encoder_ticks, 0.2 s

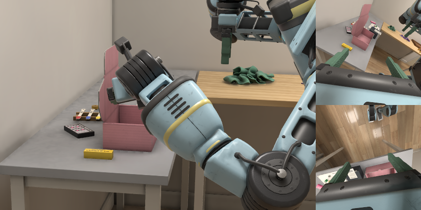R joints 108 45 -50 140 -68 116 -82, 308 -196 1031, 0 0 -100, 0 100 0, 110. L joints 54 47 -12 116 -73 71 -28, 472 184 997, 17 -91 -37, -94 -27 22, 110. Torso joints 390. Base. Camera 247 1294 1250, 16 -96 -24, -98 -17 2
3276,2557,1475,3647,1270,3366,1118,110,2659,2582,1916,3365,1212,2852,1727,110,390,0,0,2048

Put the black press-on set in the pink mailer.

3276,2559,1477,3647,1270,3366,1116,110,2660,2581,1915,3366,1211,2853,1729,110,390,4,-26,2071
